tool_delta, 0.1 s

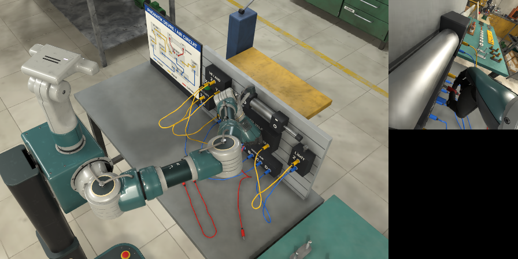R 232 1084 926, 21 95 25, 60 7 -79, 0, tips 19 36 106, 19 56 108, 7 45 63, -11 43 55, -22 42 50. Base. Camera 1277, 0 74 67, 100 0 0

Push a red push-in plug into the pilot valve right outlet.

R501500500t501512494i502488491m500500500r500500500l500500500 B500500500
